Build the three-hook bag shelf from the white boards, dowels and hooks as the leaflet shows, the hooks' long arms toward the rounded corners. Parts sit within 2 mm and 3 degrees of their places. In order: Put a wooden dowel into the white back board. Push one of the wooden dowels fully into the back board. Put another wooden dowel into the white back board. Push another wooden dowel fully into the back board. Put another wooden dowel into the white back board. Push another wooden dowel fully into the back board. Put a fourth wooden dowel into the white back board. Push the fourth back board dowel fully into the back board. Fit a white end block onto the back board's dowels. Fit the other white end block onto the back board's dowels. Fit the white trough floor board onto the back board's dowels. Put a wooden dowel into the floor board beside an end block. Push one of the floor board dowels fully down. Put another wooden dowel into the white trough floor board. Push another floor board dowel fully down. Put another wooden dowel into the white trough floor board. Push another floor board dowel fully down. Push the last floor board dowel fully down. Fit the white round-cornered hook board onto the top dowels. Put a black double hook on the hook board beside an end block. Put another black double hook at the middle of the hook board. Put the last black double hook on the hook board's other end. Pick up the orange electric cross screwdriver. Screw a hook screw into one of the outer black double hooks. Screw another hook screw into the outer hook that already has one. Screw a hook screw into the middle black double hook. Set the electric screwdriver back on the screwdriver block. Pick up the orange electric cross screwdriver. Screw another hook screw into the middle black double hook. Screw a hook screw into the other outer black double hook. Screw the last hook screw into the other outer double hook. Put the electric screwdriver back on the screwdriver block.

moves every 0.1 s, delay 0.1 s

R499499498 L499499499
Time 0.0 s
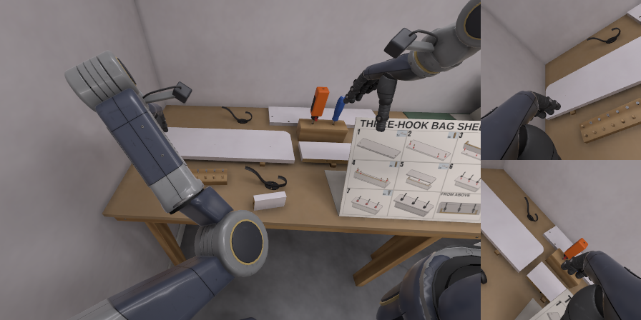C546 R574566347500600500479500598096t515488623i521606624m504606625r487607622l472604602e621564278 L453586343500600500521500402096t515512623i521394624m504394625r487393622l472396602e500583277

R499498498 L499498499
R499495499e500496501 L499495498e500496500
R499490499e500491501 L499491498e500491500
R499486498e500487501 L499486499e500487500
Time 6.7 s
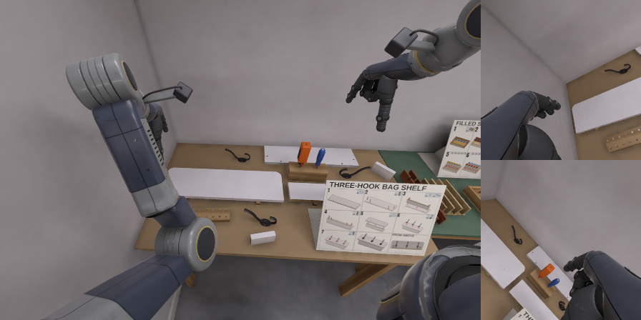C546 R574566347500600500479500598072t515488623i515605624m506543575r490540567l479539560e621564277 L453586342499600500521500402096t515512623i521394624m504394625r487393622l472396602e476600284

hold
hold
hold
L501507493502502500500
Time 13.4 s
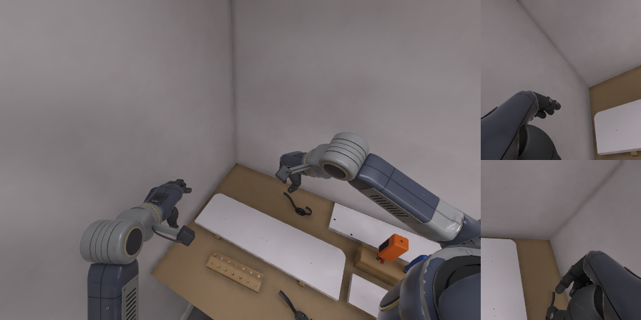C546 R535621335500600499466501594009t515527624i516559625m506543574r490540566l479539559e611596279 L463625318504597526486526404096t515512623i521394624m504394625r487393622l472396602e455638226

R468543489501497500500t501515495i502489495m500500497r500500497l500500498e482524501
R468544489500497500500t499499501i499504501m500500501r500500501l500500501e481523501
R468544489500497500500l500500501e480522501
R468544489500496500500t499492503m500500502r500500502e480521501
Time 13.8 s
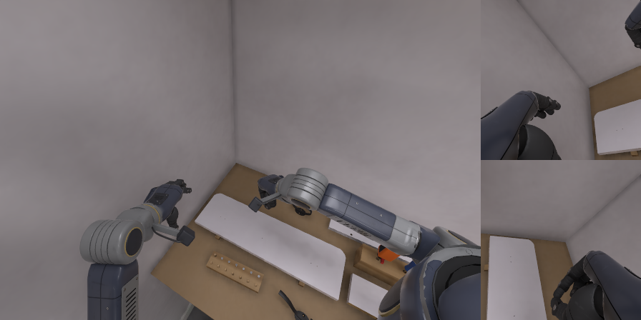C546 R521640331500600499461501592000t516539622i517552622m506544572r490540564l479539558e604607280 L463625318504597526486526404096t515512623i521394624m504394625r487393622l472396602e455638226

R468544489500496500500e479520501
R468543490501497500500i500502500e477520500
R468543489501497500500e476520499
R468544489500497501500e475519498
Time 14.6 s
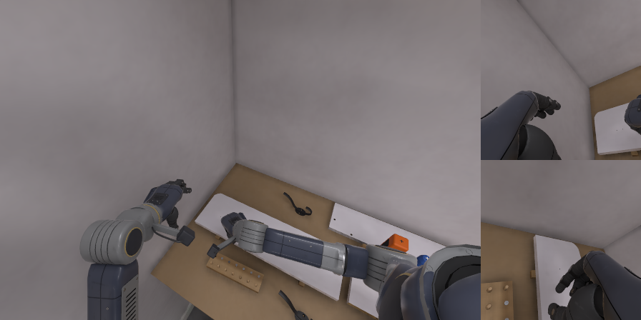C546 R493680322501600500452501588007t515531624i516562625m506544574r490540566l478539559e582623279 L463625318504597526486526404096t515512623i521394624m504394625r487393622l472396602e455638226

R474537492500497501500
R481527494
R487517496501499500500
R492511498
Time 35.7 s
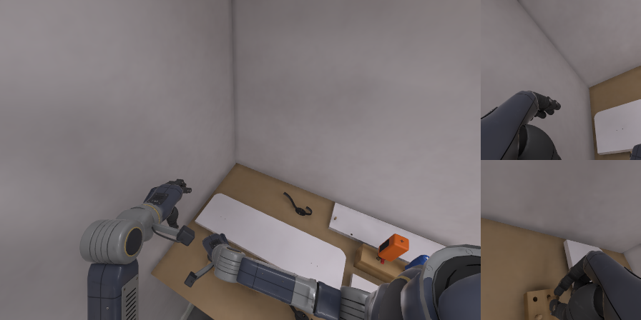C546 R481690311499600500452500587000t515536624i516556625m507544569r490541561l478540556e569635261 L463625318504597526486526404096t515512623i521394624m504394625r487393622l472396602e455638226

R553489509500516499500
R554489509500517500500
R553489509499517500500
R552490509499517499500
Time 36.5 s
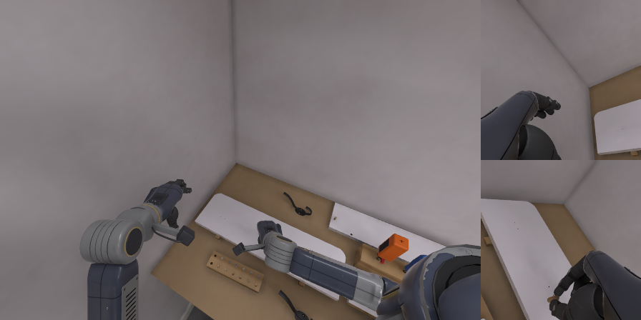C546 R525681320499600500498500600000t515536624i516556625m507544569r490541561l478540556e598622259 L463625318504597526486526404096t515512623i521394624m504394625r487393622l472396602e455638226

R553499509500516499500
R552499509500516500500e518485489
R552499510500516500500e518482495
R553500510499516499500t501503499i501496499e514485493
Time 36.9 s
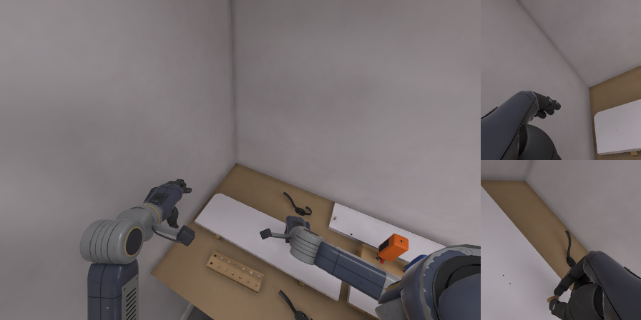C546 R549680325499600500522500598000t516537624i516557626m507544569r490541561l478540556e606615253 L463625318504597526486526404096t515512623i521394624m504394625r487393622l472396602e455638227

R553501510500516499500e509490489
R552503509500516500500e506493488
R551507509500516500500e503496491
R550511509500516500500e500500494
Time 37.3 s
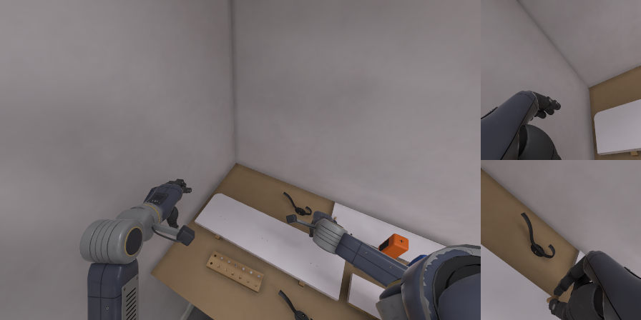C546 R572681329499600500545501589000t516537624i516556626m507544569r490541561l478540556e611610248 L463625318504597526486526404096t515512623i521394624m504394625r487393622l472396602e455638226

R550514509500517499500e498503497
R549517509501517499500e496505501
R548518509501516499500e496506505
R548518508500516500500e495506508
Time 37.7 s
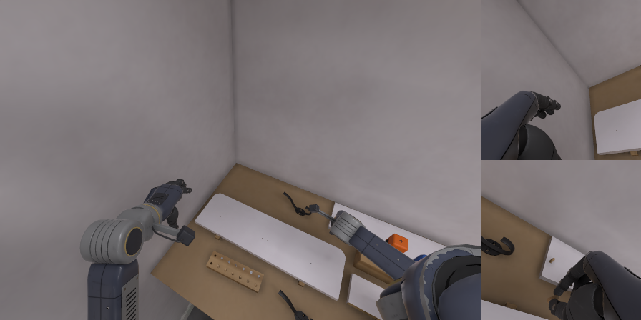C546 R594688334500600500566501575000t516536624i516556626m507544569r490541561l478540556e611611247 L463625318504597526486526404096t515512623i521394624m504394625r487393622l472396602e455638227

R545517507500515500500e495505511
R540516507501514499500e495504514
R530512505501511499500
R519507502500507499500
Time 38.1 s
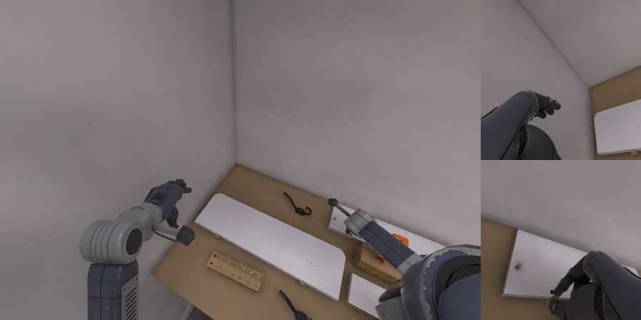C546 R614696338499600500581501558000t516536624i516556626m507544569r490541561l478540556e609613252 L463625318504597526486526404096t515512623i521394624m504394625r487393622l472396602e455638226

R509502500
hold
hold
R499499499
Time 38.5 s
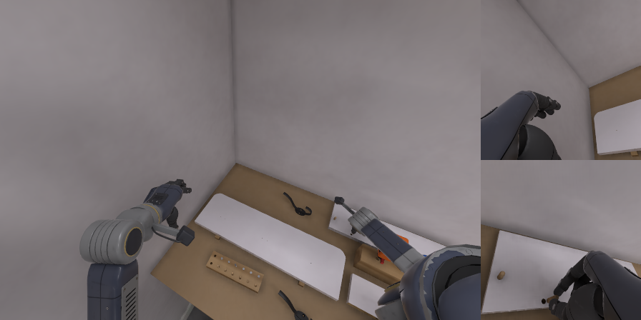C546 R620698339500600500585500553000t516537624i516556626m507544569r490541561l478540556e608613254 L463625318504597526486526404096t515512623i521394624m504394625r487393622l472396602e455638226

R499500499
R499504500
R499507501t499503500
R499507500
R499505499
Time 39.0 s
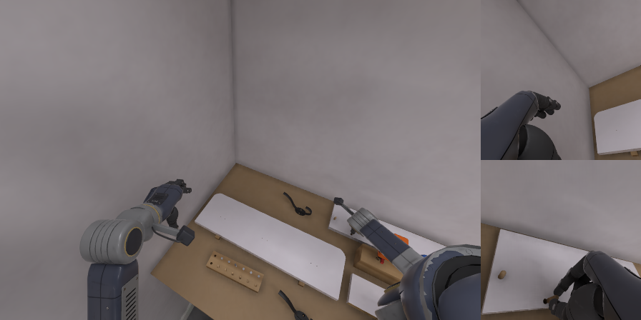C546 R620700340500600500585500553000t516536624i516556626m507544569r490541561l478540556e607614255 L463625318504597526486526404096t515512623i521394624m504394625r487393622l472396602e455638226

R499504499
R499504499i500497499
Rt501502499i500498499m500500501r500500501
R499500499l501500501
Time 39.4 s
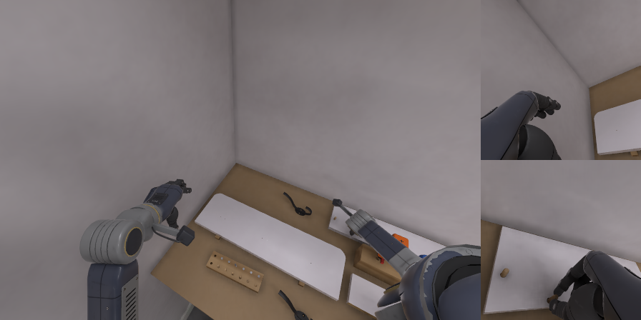C546 R620702340500600500585500553000t515536625i516556626m507544569r490541561l478540556e606615255 L463625318504597526486526404096t515512623i521394624m504394625r487393622l472396602e455638226

Ri500499499m500500502r500500502
Rt501503499i500498499
Rt501504499i500497499m500499500r499500500
Rm500500499
R498499499r500500499l500500499
Rm500500499r500500499
hold
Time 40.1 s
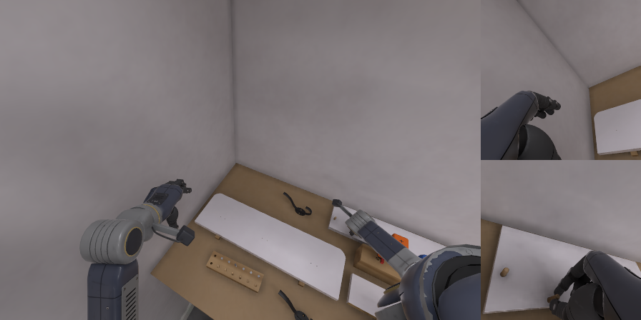C546 R619702340500600500585500553000t515537624i516556625m507544570r490541562l479540556e606615255 L463625318504597526486526404096t515512623i521394624m504394625r487393622l472396602e455638226

hold
Rt501502500i500498500
Rt501500500i500499500
Rt500498500i500501500
Rt500497500i500503500
Rt500496500i500504500
Rt500495500i499506500m500500501r500500501l500500501
Rt500496500m500500502r500500502l500500502
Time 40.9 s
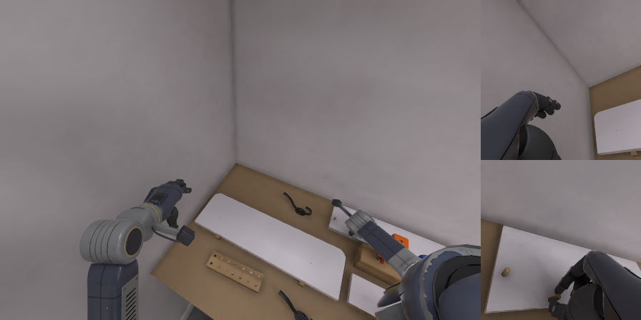C546 R619702340500600500585500553003t515533624i516560626m507544570r490541562l479540556e606615255 L463625318504597526486526404096t515512623i521394624m504394625r487393622l472396602e455638226

Rt500497500
Rm500500502r500500502l500500502
Rm500500502r500500502
hold
Rm499500502r500499501
Rl501499501
R499498499
R499493499
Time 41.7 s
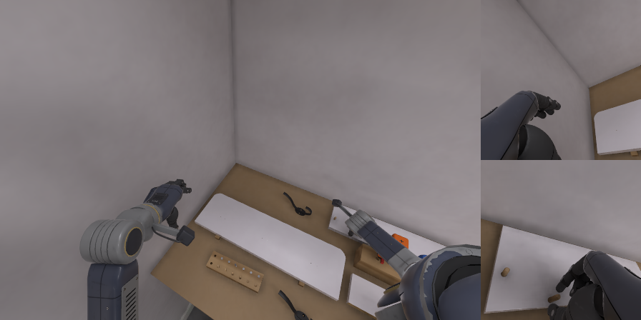C546 R619702340500600500585500553009t515530624i515564626m506544574r490540566l478540559e606615255 L463625318504597526486526404096t515512623i521394624m504394625r487393622l472396602e455638226

R500486499
R503485501e507493500
R508492505e506493507
R509500506
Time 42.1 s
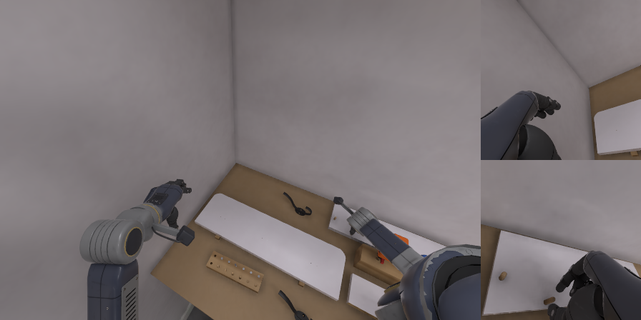C546 R620698340500600500585500553009t515530624i515564626m506544574r490540566l479539559e608613255 L463625318504597526486526404096t515512623i521394624m504394625r487393622l472396602e455638226

R505506503
R500508500
R499509498
R499512498
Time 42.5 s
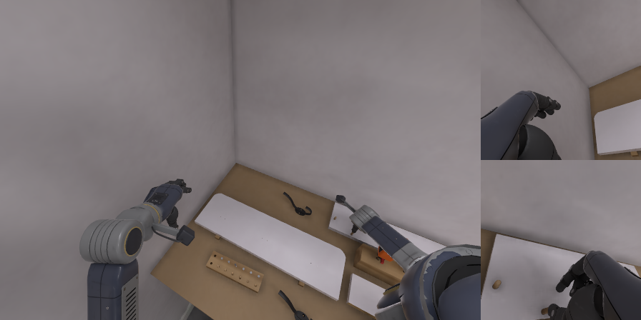C546 R622700342500600500585500553009t515530624i515564626m506544574r490540566l479539559e608613257 L463625318504597526486526404096t515512623i521394624m504394625r487393622l472396602e455638227

R499514498
R500514498t501499501
Rt501498501 L502500501
Rt502497502
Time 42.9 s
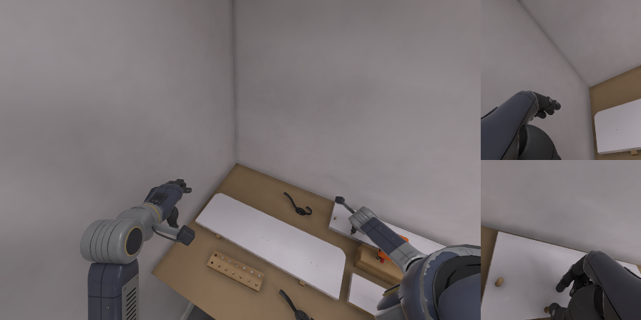C546 R623702343500600500585500553007t514531623i515564626m506544574r490540566l479539559e608614260 L463625318504597526486526404096t515512623i521394624m504394625r487393622l472396602e456638228

hold
Rt502496502
R500504498
R500493498t502496501
R498478499500498500500t501498501i500499500e509491491
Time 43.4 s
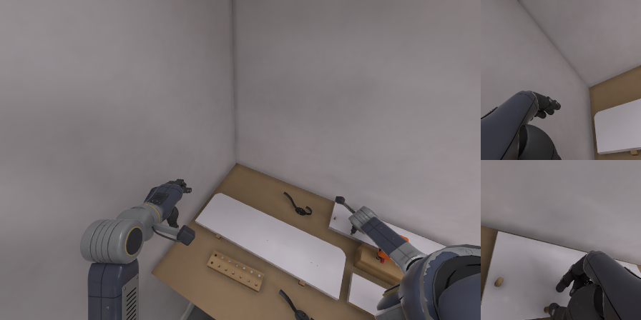C546 R623701343500600500585501553007t515531624i515564626m506544574r490540566l479539559e608614259 L463625318504597526486526404096t515512623i521394624m504394625r487393622l472396602e456638227

R493465498501493500500t500501500e515484486
R482466493501489499500
R468478489500486500500t499502499
R458490488500484500500e503497486
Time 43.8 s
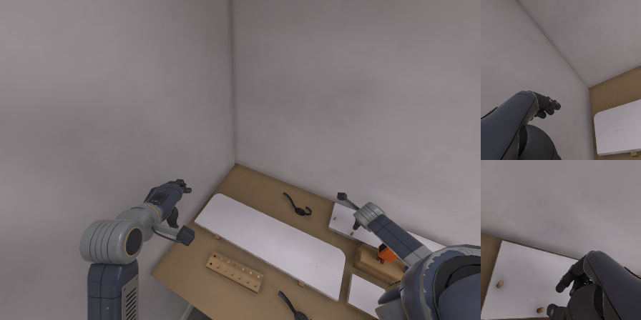C546 R619690341500600500580500560009t516530625i515563626m506544574r490540566l479539559e611609252 L463625318504597526486526404096t515512623i521394624m504394625r487393622l472396602e454638226

R452496488500483500500i500499500e501499489
R448499488500483500500e499502491
R447500487500484501500e498503494
R447500486500484501500
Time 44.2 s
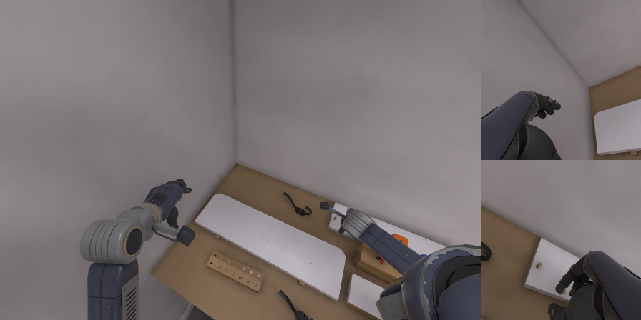C546 R599687336500600500562500578007t515531624i515563626m506544574r490540566l479539559e612609247 L463625318504597526486526404096t515512623i521394624m504394625r487393622l472396602e455638227

R446499486500484500500e501498506
R446499486500484500500e504495515
R447499486499484500500e500499515
R447500486499484500500e496505512
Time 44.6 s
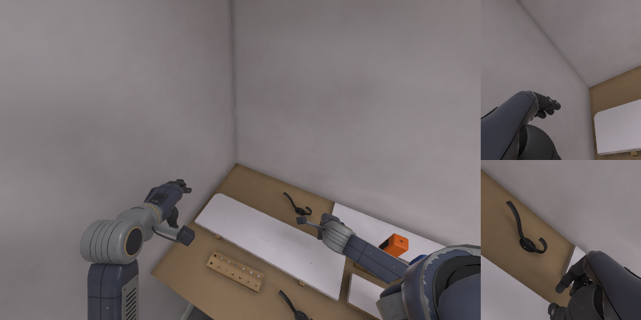C546 R576687330500600500541500591007t515531624i515562626m506544574r490540566l479539559e612609249 L463625318504597526486526404096t515512623i521394624m504394625r487393622l472396602e455638227

R447500486500483500500e493507513
R447500486500484500500e491509514
R446499486500485501500
R446500486500485501500
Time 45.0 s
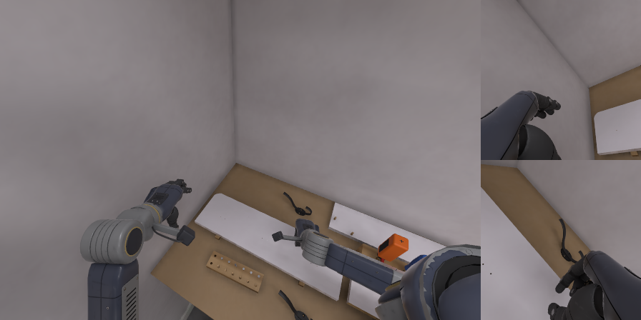C546 R553688324500600500518500598007t515531624i515562626m506544574r490540566l479539559e609612254 L463625318504597526486526404096t515512623i521394624m504394625r487393622l472396602e455638226

R447500486500485500500
R447502486500485500500
R448505487500485500500
R448507487500484500500
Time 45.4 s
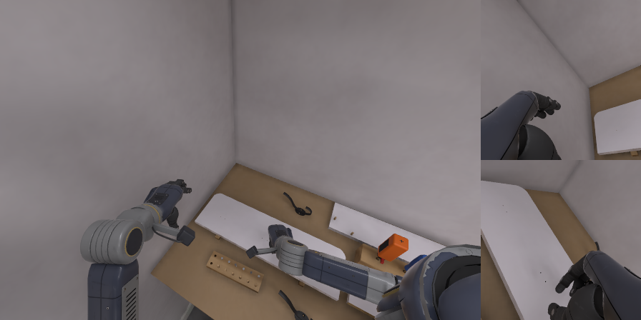C546 R529688318500600500495500600007t515531624i515562626m506544574r490540566l479539559e601618261 L463625318504597526486526404096t515512623i521394624m504394625r487393622l472396602e455638226

R448509486500484501500
R448511486501484501500
R449511487501484500500
R450511487500484500500
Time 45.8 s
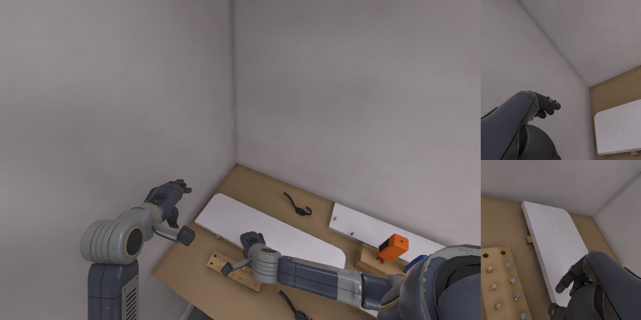C546 R507692313500600500471500596007t515531624i515562626m506544574r490540566l479539559e589626266 L463625318504597526486526404096t515512623i521394624m504394625r487393622l472396602e455638226

R453511488500485501500
R461509490501488501500
R473506493501492501500
R485504495500496501500
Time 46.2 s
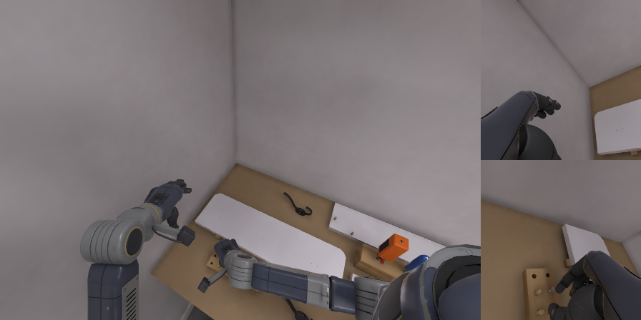C546 R487697308500600500451501587007t515531624i515562626m506544574r490540566l479539559e576632265 L463625318504597526486526404096t515512623i521394624m504394625r487393622l472396602e455638226

hold
hold
hold
R500499500
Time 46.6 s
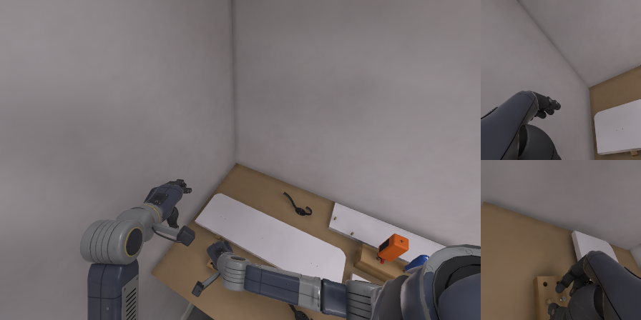C546 R483698307500600499448500585007t515531624i515562626m506544574r490540566l479539559e573633265 L463625318504597526486526404096t515512623i521394624m504394625r487393622l472396602e455638226

R500501500
R501507499501499500500
R502513500
R502514500
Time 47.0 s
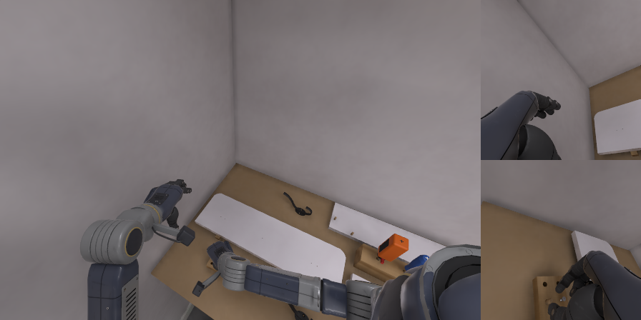C546 R483700307499600500447500585007t515531624i515562626m506544574r490540566l479539559e573633264 L463625318504597526486526404096t515512623i521394624m504394625r487393622l472396602e455638226

R500511499
R500506499
R500502499500500499500
hold
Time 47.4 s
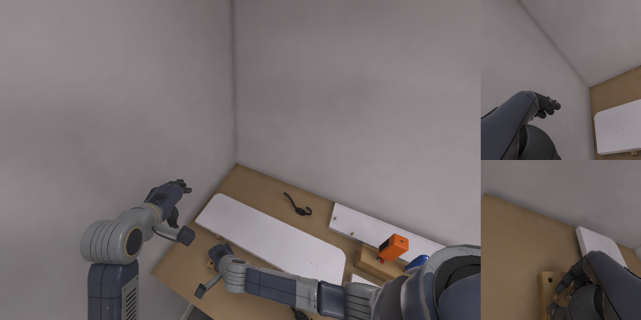C546 R483705307500600500447500585007t515531624i515562626m506544574r490540566l479539559e571634264 L463625318504597526486526404096t515512623i521394624m504394625r487393622l472396602e455638226

Rt500503500i500495500
Rt500504500
Rt500504500
Ri501496499
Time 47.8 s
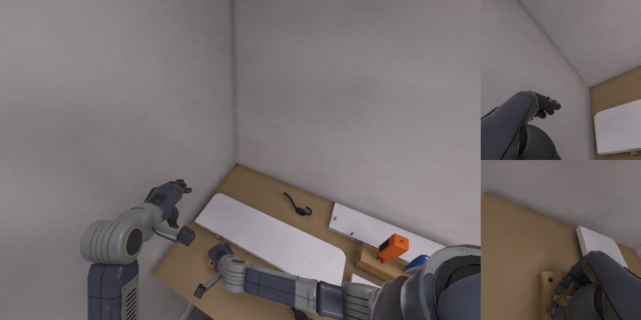C546 R483705307500600500447500585003t515533624i516559626m506544574r490540566l479539559e571634263 L463625318504597526486526404096t515512623i521394624m504394625r487393622l472396602e455638226

Rt500503499i501496498m500500498r500501498l500501498
Rt500501500i500501500m501500500r500500501l500501500
Rr500500501l500500501
Rt500502500i500498500r500500501l500500501
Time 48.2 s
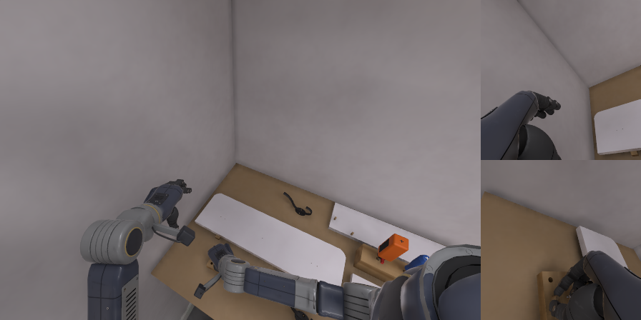C546 R483705307500600500447500585000t515535624i516556625m506544573r490540565l479540558e571634263 L463625318504597526486526404096t515512623i521394624m504394625r487393622l472396602e455638226

Rt500503499m500500498r500501498l500500498
Rm500500497r500500497
Rt500503499i500497499m500500497r500500497
Rm500500497r500500497l501500498
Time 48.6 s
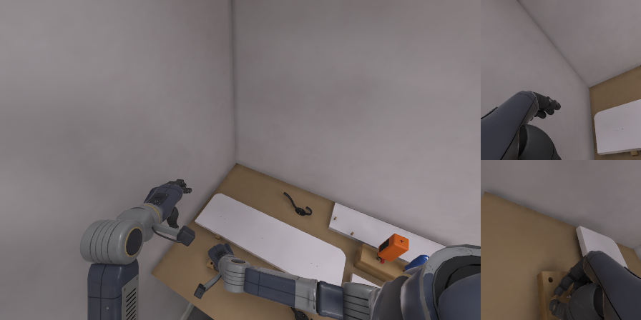C546 R483705307500600500447500585000t515536624i516556625m507544572r490541564l478540558e571634263 L463625318504597526486526404096t515512623i521394624m504394625r487393622l472396602e455638226

hold
hold
hold
hold
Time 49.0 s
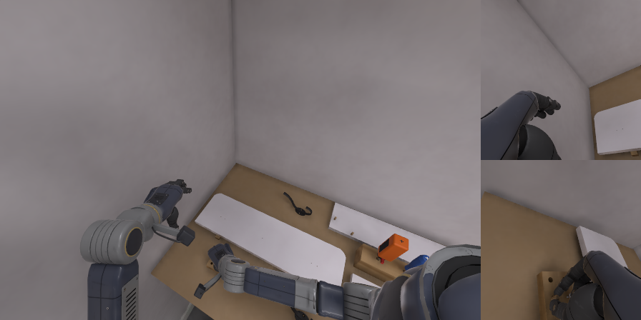C546 R483705307500600500447500585000t515536624i516556625m507544570r490540562l479540556e571634263 L463625318504597526486526404096t515512623i521394624m504394625r487393622l472396602e455638226

hold
hold
hold
hold
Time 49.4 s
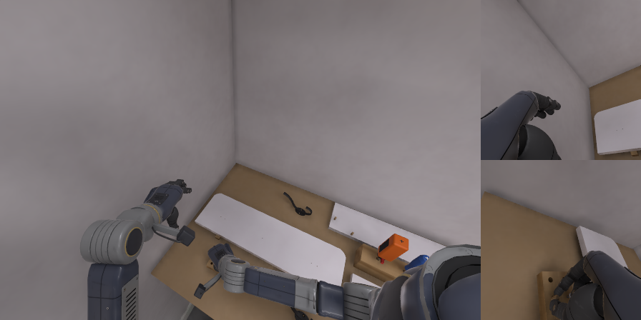C546 R483705307500600500447500585000t515536624i516556625m507544570r490540562l479540556e571634263 L463625318504597526486526404096t515512623i521394624m504394625r487393622l472396602e455638226

R502500499
hold
hold
hold
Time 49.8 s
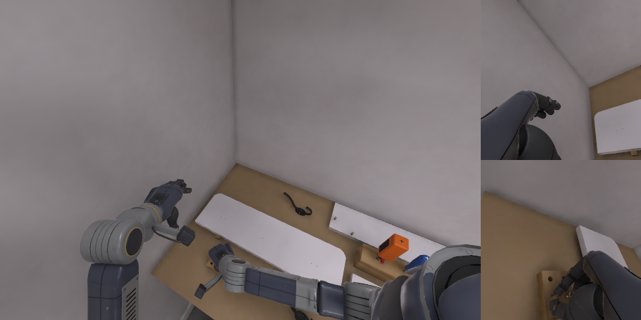C546 R484705307500600500447500585000t515536624i516556625m507544570r490540562l479540556e571634264 L463625318504597526486526404096t515512623i521394624m504394625r487393622l472396602e455638226

hold
hold
hold
hold
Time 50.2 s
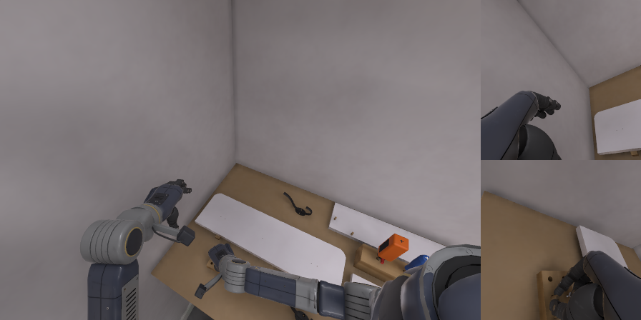C546 R484705307500600500447500585000t515536624i516556625m507544570r490540562l479540556e571634264 L463625318504597526486526404096t515512623i521394624m504394625r487393622l472396602e455638226

hold
R500494499
R500489499
R500487499
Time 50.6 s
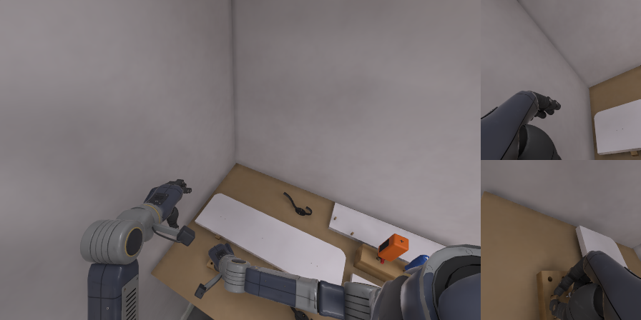C546 R484704307500600500447500585000t515536624i516556625m507544570r490540562l479540556e572633264 L463625318504597526486526404096t515512623i521394624m504394625r487393622l472396602e455638226

R501486499
R501481499
R501475500
R504468503500499500500
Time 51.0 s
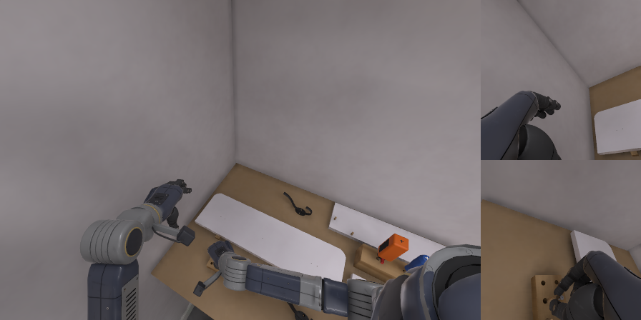C546 R484697307500600500447500585000t515536624i516556625m507544570r490540562l479540556e573633265 L463625318504597526486526404096t515512623i521394624m504394625r487393622l472396602e455638226

R509463507500497500500
R514458511500495500500
R517453515500494500500
R519451517500494500500
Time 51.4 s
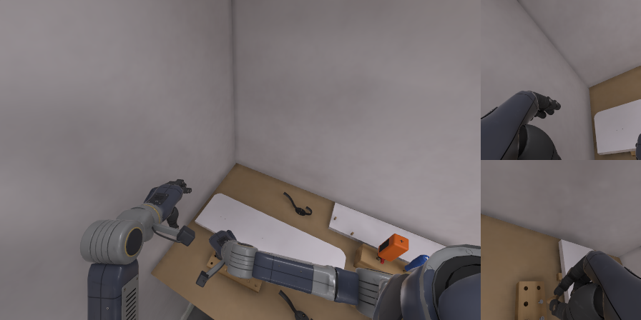C546 R487681310500600500443500582000t515536624i516556625m507544570r490540562l479540556e580629271 L463625318504597526486526404096t515512623i521394624m504394625r487393622l472396602e455638226

R520451518500494500500e522478524
R520452518500493500500
R521453519500493500500
R525458523499493500500
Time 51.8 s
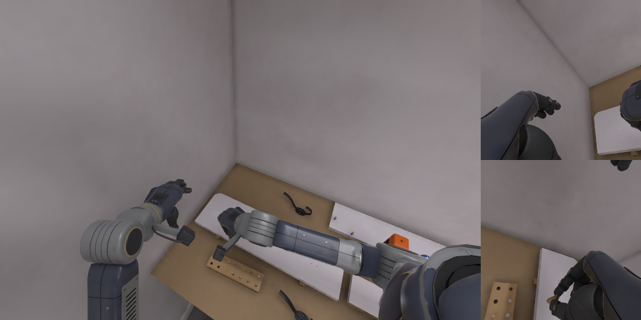C546 R496660319500600501436499576000t515536624i516556625m507544570r490540562l479540556e589619280 L463625318504597526486526404096t515512623i521394624m504394625r487393622l472396602e455638226

R530465527499493500500
R535479531500493500500
R539493534500494500500
R540500536500494500500e522478496
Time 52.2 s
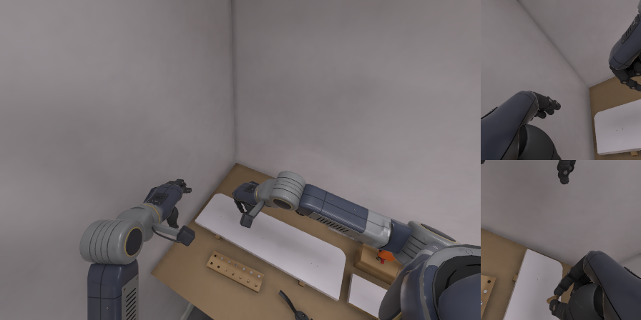C546 R509645331500600500428500569000t515536624i516556625m507544570r490540562l479540556e600607284 L463625318504597526486526404096t515512623i521394624m504394625r487393622l472396602e455638226

R540502537500494500500e517480497
R539507536500494500500e511486498
R538513535500494500500
R536517533500494500500
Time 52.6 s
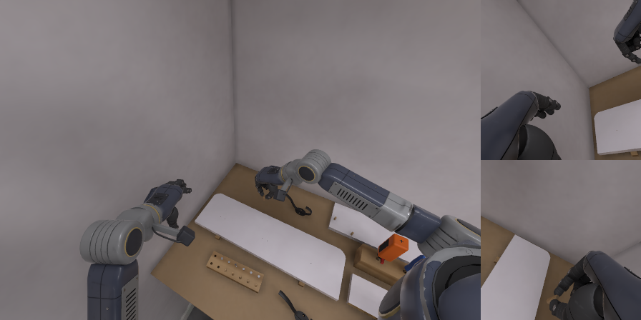C546 R526647347500600500422500562000t515536624i516556625m507544570r490540562l479540556e607599283 L463625318504597526486526404096t515512623i521394624m504394625r487393622l472396602e455638226

R533517530501494500500
R526514522501495500500
R517509514500496500500
R508504506
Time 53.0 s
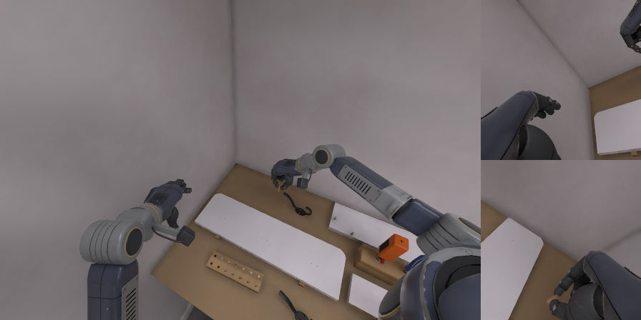C546 R540654361499600500417500556000t515536624i516556625m507544570r490540562l479540556e606600284 L463625318504597526486526404096t515512623i521394624m504394625r487393622l472396602e455638226

hold
R499499498501500499500
hold
hold
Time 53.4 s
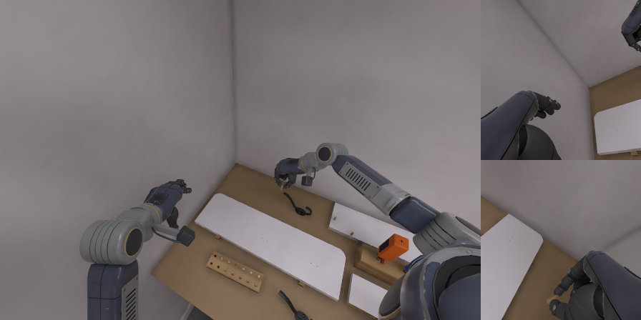C546 R543655363500600500416500554000t515536624i516556625m507544570r490540562l479540556e606600284 L463625318504597526486526404096t515512623i521394624m504394625r487393622l472396602e455638226

hold
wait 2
R498499498
hold
hold
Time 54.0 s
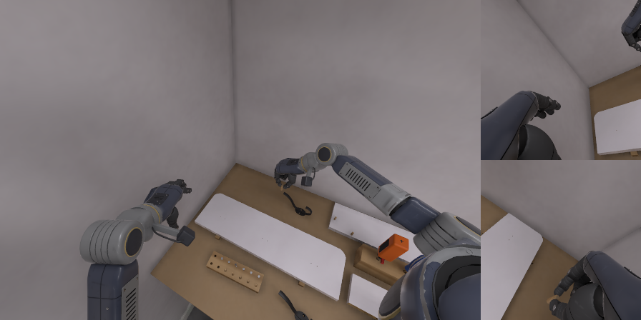C546 R542655363500600500416500554000t515536624i516556625m507544570r490540562l479540556e606600284 L463625318504597526486526404096t515512623i521394624m504394625r487393622l472396602e455638226

hold
B500498497
B500493489
B501484477
